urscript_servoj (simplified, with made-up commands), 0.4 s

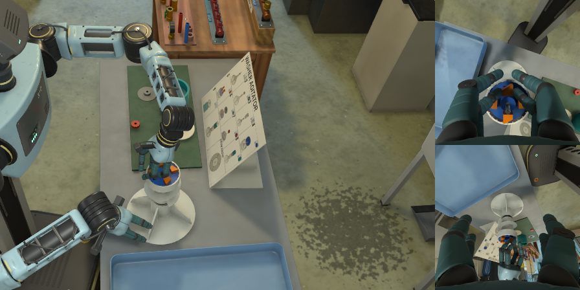R joints 89 80 -73 121 112 -83 -122, 409 -236 341, 11 41 -91, -97 26 0, 112, tips 19 -66 131, 19 66 131, -19 66 131, -19 -66 131. L joints 97 14 -94 78 118 -88 7, 437 -29 283, -30 -18 -94, -54 84 1, 12, tips 18 14 131, 19 -14 131, -19 -16 132, -19 16 132. Torso joints 748. Base. Camera 589 -855 1516, 2 62 -79, 99 12 12
right: servoj([1.5592, 1.3949, -1.2726, 2.1164, 1.9489, -1.4437, -2.1241])
right: rq_move(0)
right: set_thumb([0.019, -0.066, 0.131])
right: set_index([0.019, 0.066, 0.131])
right: set_middle([-0.019, 0.066, 0.131])
right: set_ring([-0.019, -0.066, 0.131])
left: servoj([1.6994, 0.2392, -1.6358, 1.3600, 2.0537, -1.5281, 0.1139])
left: rq_move(227)
left: set_thumb([0.018, 0.014, 0.131])
left: set_index([0.019, -0.014, 0.131])
left: set_middle([-0.019, -0.016, 0.132])
left: set_ring([-0.019, 0.016, 0.132])
set_torso([0.748])
set_base([0.000, 0.000, 0.0000])

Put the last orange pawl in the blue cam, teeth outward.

left: servoj([1.6727, 0.2436, -1.6490, 1.3670, 2.0327, -1.5026, 0.1155])
left: rq_move(226)
left: set_index([0.019, -0.015, 0.131])
left: set_middle([-0.019, -0.005, 0.127])
left: set_ring([-0.019, 0.005, 0.128])
